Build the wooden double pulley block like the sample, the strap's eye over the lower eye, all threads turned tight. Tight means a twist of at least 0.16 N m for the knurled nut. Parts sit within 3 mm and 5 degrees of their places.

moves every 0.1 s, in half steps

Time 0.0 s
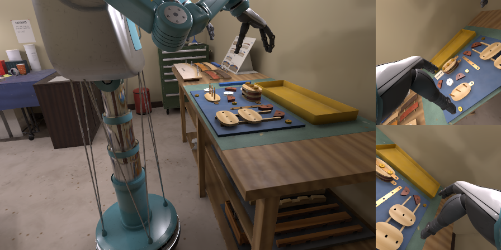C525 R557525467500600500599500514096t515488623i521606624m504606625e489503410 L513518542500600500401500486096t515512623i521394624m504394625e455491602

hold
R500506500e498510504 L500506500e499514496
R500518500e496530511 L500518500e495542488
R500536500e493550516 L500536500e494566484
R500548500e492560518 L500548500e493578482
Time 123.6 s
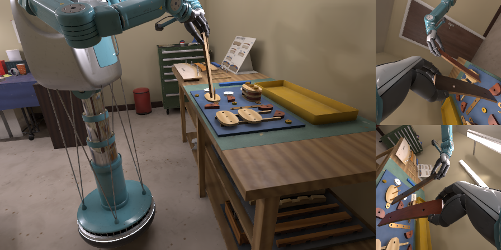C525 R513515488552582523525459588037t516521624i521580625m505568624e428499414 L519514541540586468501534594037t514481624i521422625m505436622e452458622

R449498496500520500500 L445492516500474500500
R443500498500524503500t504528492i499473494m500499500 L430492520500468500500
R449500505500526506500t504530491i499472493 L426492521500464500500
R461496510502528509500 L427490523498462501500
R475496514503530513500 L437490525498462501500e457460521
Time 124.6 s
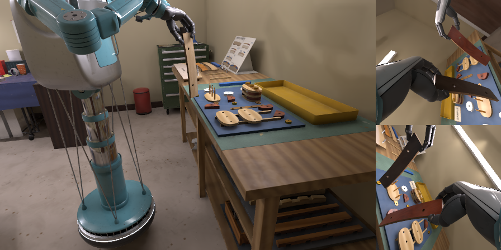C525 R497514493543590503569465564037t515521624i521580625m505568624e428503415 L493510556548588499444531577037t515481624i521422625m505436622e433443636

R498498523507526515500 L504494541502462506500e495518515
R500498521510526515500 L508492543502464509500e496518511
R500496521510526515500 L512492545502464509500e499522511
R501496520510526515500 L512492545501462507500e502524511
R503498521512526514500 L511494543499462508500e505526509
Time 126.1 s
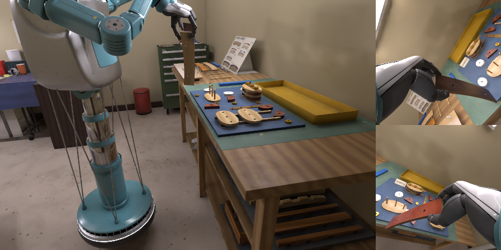C525 R496513511516597520598487488036t516521624i522580625m505565622e442508444 L498506589515595528401515500037t515481624i521422625m505436622e433450640

R500500518517524504500e507498520 L500500500500500500500
R500500513511516501500e505494509
hold
hold
hold
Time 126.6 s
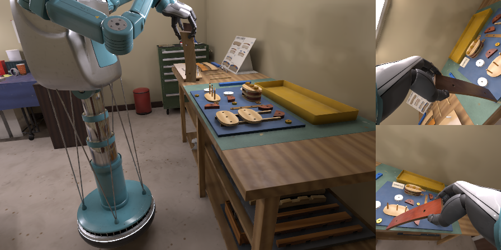C525 R496513514517595525597489478036t516521624i522580625m505565622e443507447 L499506589515595528401515500037t515481624i521422625m505436622e433450640

hold
hold
Rt504529491i498473494
L501498502
hold
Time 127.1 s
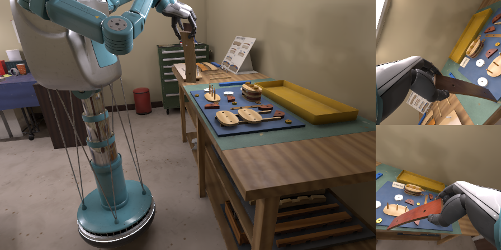C525 R496513513517595525597489478036t516521624i520580625m505565622e443507447 L499506589515595528401515500037t515481624i521422625m505436622e433450640

hold
hold
B500501500
Ri500472493m500501501 B502505501
R498498501 L498500501 B504511503
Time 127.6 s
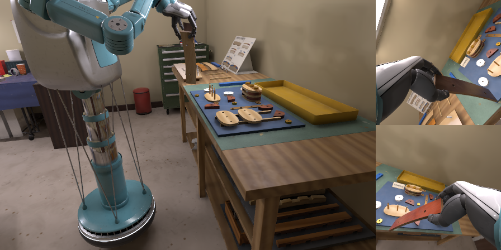C525 R497513515517595525597489478036t516521624i521580625m504565623e444508448 L499506590515595528401515500037t515481624i521422625m505436622e433450641

Rm500500499 B506518504
B508525506
B510532507
B512537509
Rt503530490 B513542510
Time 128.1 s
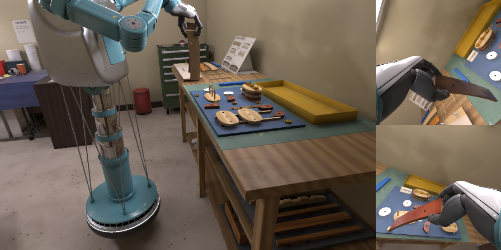C525 R504513535516595526598489481036t516521624i521580625m504565622e452507464 L504506610514595528401515497037t515481624i521422625m505436622e436450657

B515547511
B517552512
B518556513
B518560513
B519562514
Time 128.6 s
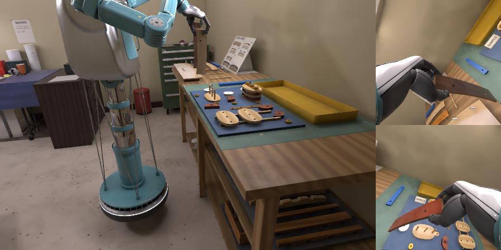C525 R516513571515595526598489486036t514522624i521580625m504565622e466507497 L512506647513595529401515492037t515481624i521422625m505436622e442450688

B520564515
R500500500 L500500500 B521566515
B521567515
Rt506529491m500500501 B521567516
B520566516
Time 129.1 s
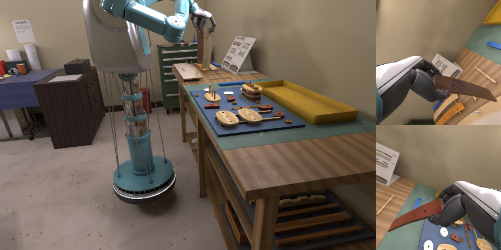C525 R526513611513595527599489491036t514522624i521580625m504565622e482507538 L519506687511595530402515487037t515481624i521422625m505436622e447450728

B520564515
B520563514
Rt504528492i499473494 B519561514
B518557513
B517553512
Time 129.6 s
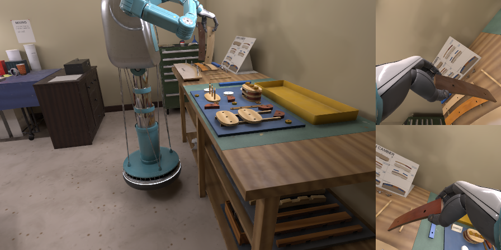C525 R535513657511595527599489497036t516521624i521580625m504565623e495507578 L523506732509595530403515481037t515481624i521422625m505436622e449450766

B515549511
Rt504527492i499474494 B514544511
B512539510
B511533508
B509527506
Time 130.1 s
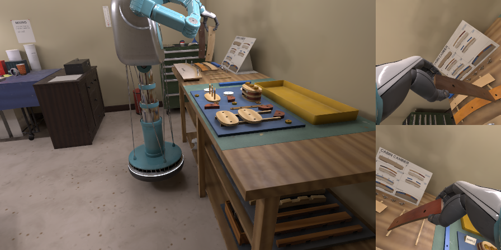C525 R539513685510595528599489501036t516521624i521580625m504565623e503507606 L524506759508595530404515477037t515481624i521422625m505436622e449450791

B507521504
B504515503
B502508502
hold
hold
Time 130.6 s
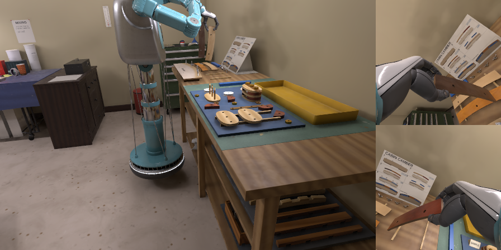C525 R540513691510595528599489502036t516521624i521580625m504565623e504507614 L524506765508595530404515477037t515481624i521422625m505436622e449450799

Lt503473493m500501499
hold
hold
hold
hold
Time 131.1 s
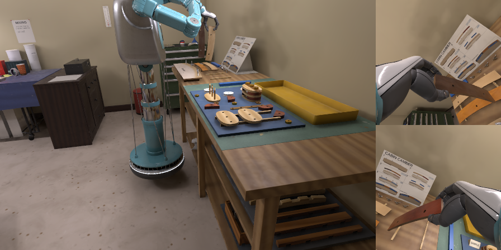C525 R540513691510595528599489502036t516521624i521580625m504565623e504507614 L525506765508595531404515477037t515481624i521422625m505436621e449450799

R500518503503500500500
R499540508506500500500
R500558513507498502500
R500566516510498502500 Lt504472493i499527493
R500570516510498502500
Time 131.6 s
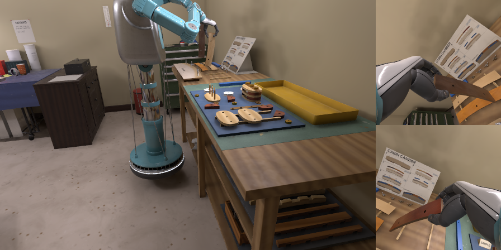C525 R540526694508594534600490502036t516521624i521580625m504565623e501515612 L525506765508595531404515477037t515481624i521422625m505436621e449450799

R500570516508500501500
R499566511508500501500e480528488
R500558506
R500548500
R502542493503500500500
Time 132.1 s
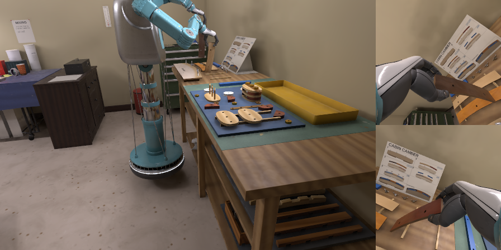C525 R540541696508592538600491502036t516521624i521580625m504565623e495522609 L525506765508595531404515477037t515481624i521422625m505436621e449450799

R503540476506500500500
R507540459508502503500
R510540450511502504500
R508542448511502504500t503527492i500473494m500502501
R508546451511502504500
